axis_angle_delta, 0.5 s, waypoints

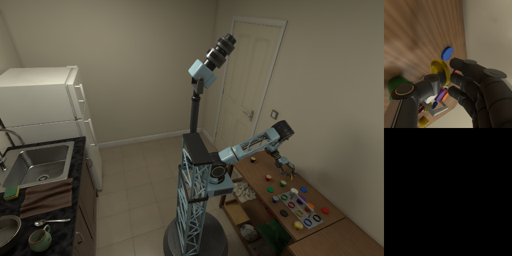R 826 26 107, 50 -65 -57, 60 -21 77, 3, tips 0 -14 175, 30 11 177, 0 13 178, -30 11 177. Base. Camera -406 -870 1261, 25 81 -53, 96 -25 7

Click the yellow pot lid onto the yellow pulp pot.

position: 1.9 0.7 -4.1; rotation: 0.55 -0.55 -0.63 8.0; gripper: 0.0; thumb: 0.0 0.4 -0.1; index: 0.0 -0.1 0.0; middle: 0.0 -0.8 -0.3; ring: 0.0 -0.1 0.0
